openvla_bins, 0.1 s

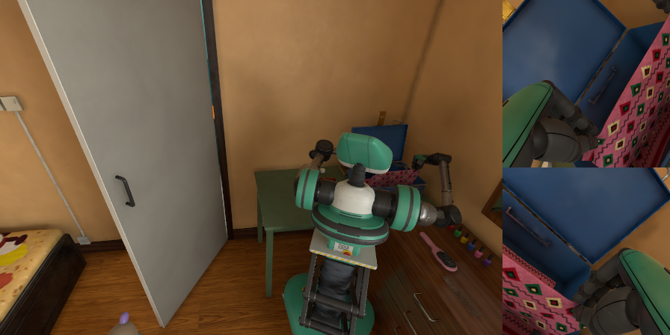R 1012 3 1574, 11 65 75, -13 -74 66, 0, tips 15 36 124, 22 49 125, 5 48 126, -13 47 122, -28 49 109. L 780 23 1552, 5 65 76, -40 71 -59, 0, tips 14 -40 125, 20 -51 126, 3 -49 126, -12 -47 122, -27 -49 110. Base. Camera 1080, -3 -84 -54

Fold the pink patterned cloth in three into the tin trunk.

129 140 126 125 123 125 0 128 128 128 128 128 128 128 128 128 128 128 128 128 128 128 129 140 126 125 127 128 0 128 128 128 128 128 128 128 128 128 128 128 128 128 128 128 128 128 128
